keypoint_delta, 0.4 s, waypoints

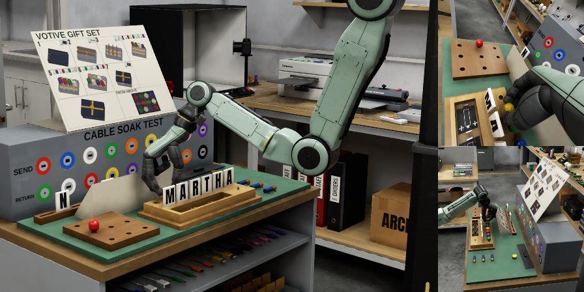R -134 542 1768, 13 98 -12, -99 12 -7, 18, tips 19 38 149, 31 74 150, 8 76 151, -13 52 68. Base. Camera 627, 0 24 97, 100 -1 0

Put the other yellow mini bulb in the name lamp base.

R499487497509500507490502503t500495500i500506500m500506500r500499503 B500500500
